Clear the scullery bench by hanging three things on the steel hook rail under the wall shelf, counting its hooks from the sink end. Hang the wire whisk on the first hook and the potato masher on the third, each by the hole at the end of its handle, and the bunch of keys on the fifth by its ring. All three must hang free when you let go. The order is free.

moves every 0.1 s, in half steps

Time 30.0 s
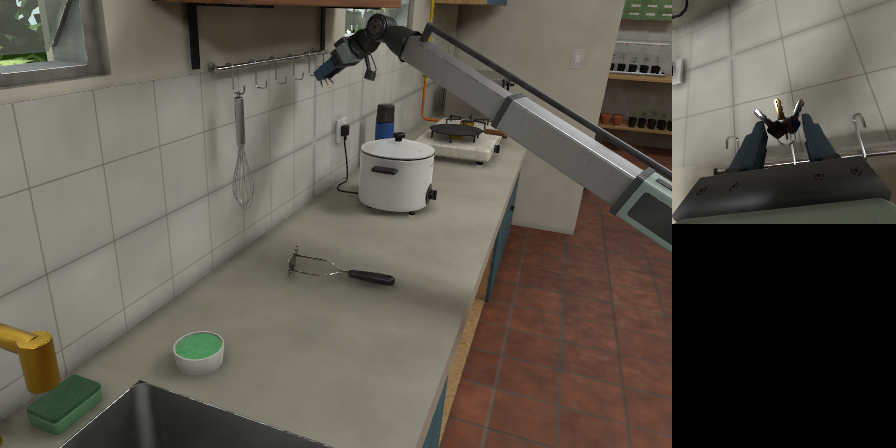C523 R491548644431560540449500414049e548523606

R494508501
R494508501
R496508502
R496508502501500503500
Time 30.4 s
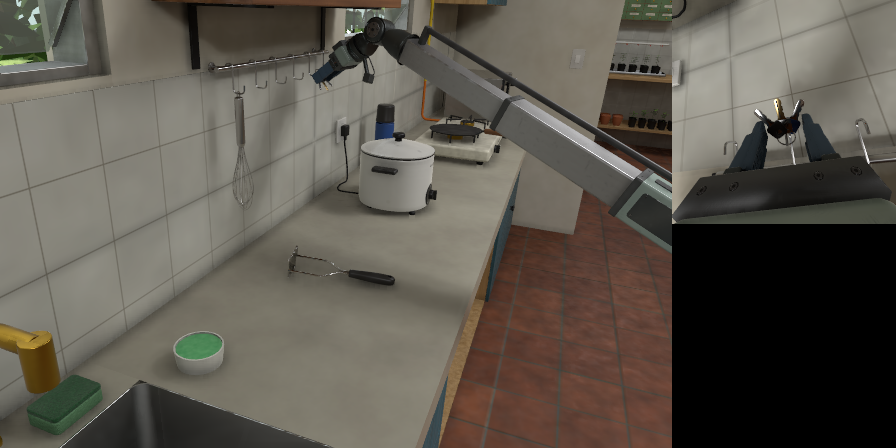C523 R490550644431560540449500414049e547525606

hold
hold
hold
R499502502504500505500
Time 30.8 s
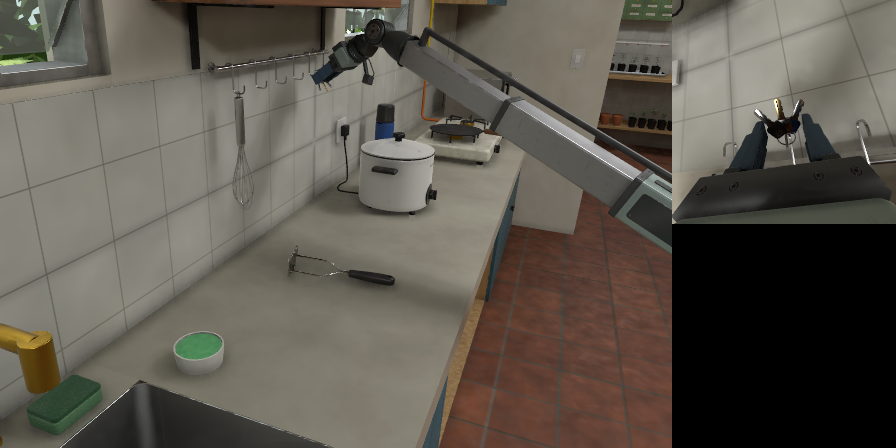C523 R490551644430559541449500414049e547526606

R496504502508500510500
R494506501510500517500
R493506503513500521500
R492508504515500525500
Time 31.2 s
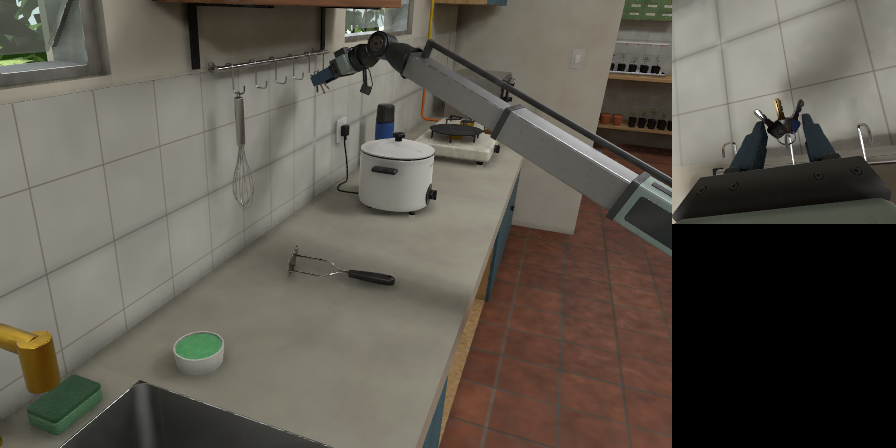C523 R488552645423545545449500414049e550533604

R489508505517500528500
R489506505517500528500
R489508505517500528500
R491506506517500528500
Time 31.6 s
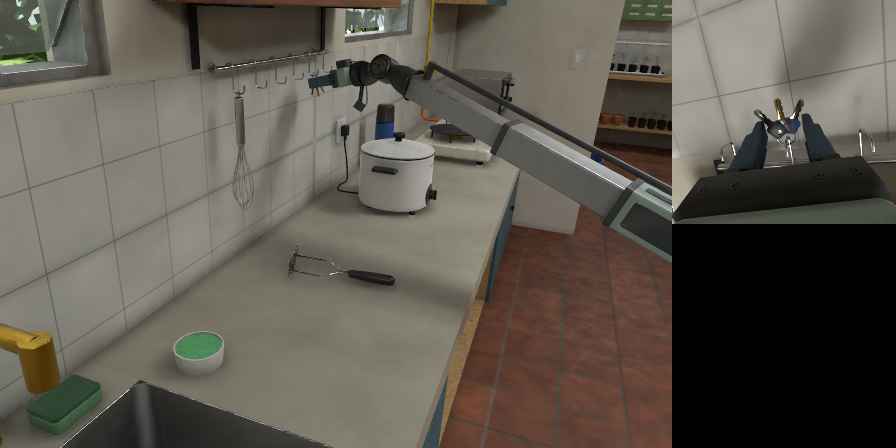C523 R486554646416521549449500414049e552547602

R492506504515500525500
R493504503511500519500
R493502503509500516518
hold
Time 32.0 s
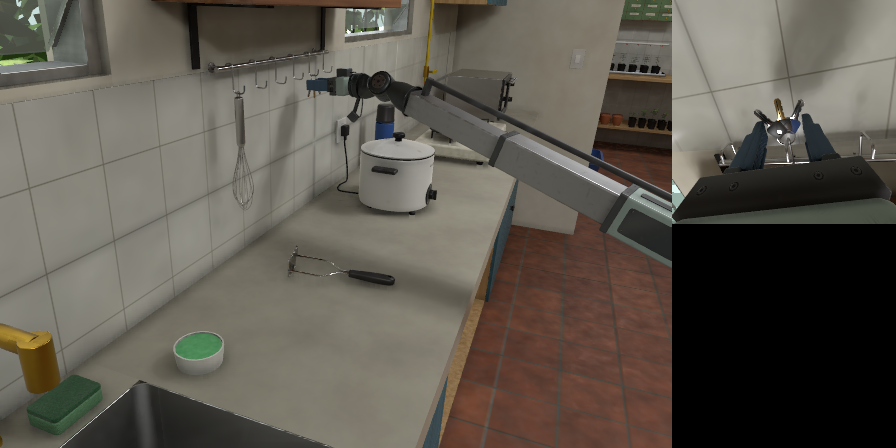C523 R484554647414506551449500414049e552557602

hold
hold
hold
hold
